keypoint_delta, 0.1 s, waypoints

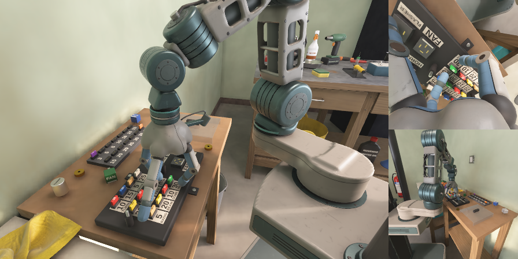R -65 345 368, -2 100 -1, -29 -1 -96, 160, tips 0 -126 136, 30 0 157, 0 126 136, -30 0 158. Base. Camera 387, -1 50 87, 100 2 0

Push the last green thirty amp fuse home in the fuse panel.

R500501499499501500499501500t500501500i500500500m500499500r496500501 B501500501
